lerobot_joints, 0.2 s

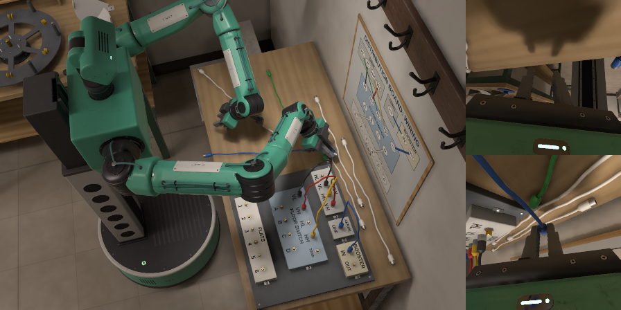R joints 102 25 -120 88 59 -75 -70, 745 -212 45, 52 -40 -75, 60 80 0, 13. L joints 106 5 -122 99 134 -87 42, 390 31 40, -54 38 -75, -57 -82 -1, 29. Torso joints 603. Base. Camera 348 -995 1542, 4 50 -87, 97 -22 -9
{"right_j1.pos": 101.6, "right_j2.pos": 25.1, "right_j3.pos": -120.3, "right_j4.pos": 88.4, "right_j5.pos": 59.2, "right_j6.pos": -75.0, "right_j7.pos": -69.8, "right_grip.pos": 12, "left_j1.pos": 106.3, "left_j2.pos": 4.9, "left_j3.pos": -122.3, "left_j4.pos": 99.5, "left_j5.pos": 134.0, "left_j6.pos": -86.9, "left_j7.pos": 41.9, "left_grip.pos": 27, "t1.pos": 602.5, "forward.pos": 0.0, "left.pos": 0.0, "turn_left.pos": 0.0}

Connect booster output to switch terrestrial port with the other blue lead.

{"right_j1.pos": 101.6, "right_j2.pos": 25.1, "right_j3.pos": -120.3, "right_j4.pos": 88.4, "right_j5.pos": 59.2, "right_j6.pos": -75.0, "right_j7.pos": -69.8, "right_grip.pos": 0, "left_j1.pos": 105.8, "left_j2.pos": 3.5, "left_j3.pos": -120.9, "left_j4.pos": 99.9, "left_j5.pos": 136.5, "left_j6.pos": -82.8, "left_j7.pos": 49.5, "left_grip.pos": 26, "t1.pos": 602.5, "forward.pos": 0.1, "left.pos": -0.1, "turn_left.pos": 0.0}
